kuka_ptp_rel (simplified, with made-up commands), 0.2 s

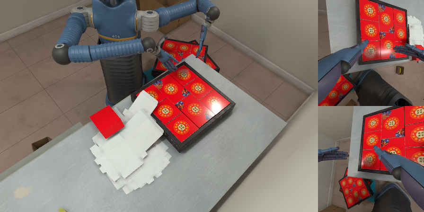R joints 112 -1 -85 104 116 -53 98, 335 404 1037, -83 34 -43, 55 45 -70, 31, tips 62 120 84, 27 160 111, 4 172 117, -19 162 112. L joints 111 135 -71 135 130 -87 89, 236 527 1048, 21 -90 -39, -42 -45 79, 31, tips 62 -120 84, 27 -160 111, 4 -172 118, -18 -163 112. Torso joints 224. Camera 1461 357 2063, -56 0 -83, -5 100 3

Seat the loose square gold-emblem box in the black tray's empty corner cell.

END
